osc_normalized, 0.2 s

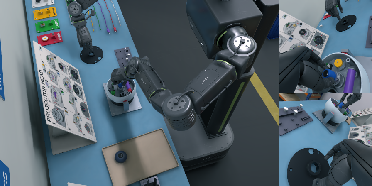R 553 -296 52, 0 0 -100, -9 100 0, 31, tips 12 9 104, 12 69 105, 5 36 62, -8 34 56, -18 33 50. L 461 5 111, 0 0 -100, -77 64 0, 9, tips 13 -26 104, 13 -56 105, 5 -38 53, -9 -35 47, -18 -35 43. Base. Camera 599 774 1202, -15 -53 -83, -96 28 0

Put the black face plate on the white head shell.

[0.000, 0.000, 0.000, 0.000, 0.000, 0.000, 0.23, 0.000, 0.000, 0.000, 0.000, 0.000, 0.000, 0.000, 0.000, 0.000, 0.000, 0.000, 0.000, 0.000, 0.000, 0.000, 0.002, 0.001, -0.003, 0.000, 0.000, 0.000, 1.00, 0.000, 0.000, 0.000, 0.000, 0.000, 0.000, 0.000, 0.000, 0.000, 0.000, 0.000, 0.000, 0.000, 0.000, 0.000, 0.000, 0.000, 0.000]
